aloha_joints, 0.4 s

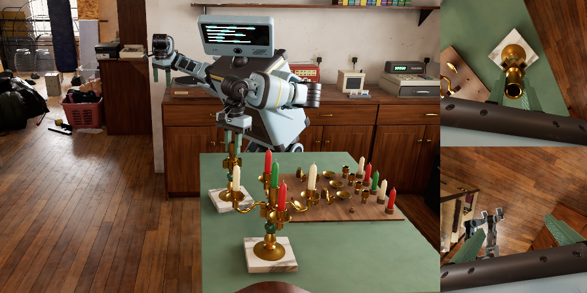R joints 158 83 -91 127 -63 115 -130, 320 -388 234, 0 0 -100, 0 -100 0, 110. L joints -33 125 73 70 102 -100 -154, 565 465 199, 0 0 -100, 21 -98 0, 27. Torso joints 366. Base. Camera 1362 1376 702, -58 -72 -38, -78 63 1
[-0.576, 2.175, 1.276, 1.230, 1.786, -1.747, -2.691, 0.25, 2.757, 1.457, -1.594, 2.222, -1.094, 2.014, -2.267, 1.00, 0.366, 0.000, 0.000, 0.000]

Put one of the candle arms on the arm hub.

[-0.576, 2.173, 1.275, 1.232, 1.785, -1.746, -2.691, 0.38, 2.757, 1.457, -1.594, 2.222, -1.094, 2.014, -2.267, 1.00, 0.366, 0.000, 0.000, 0.000]
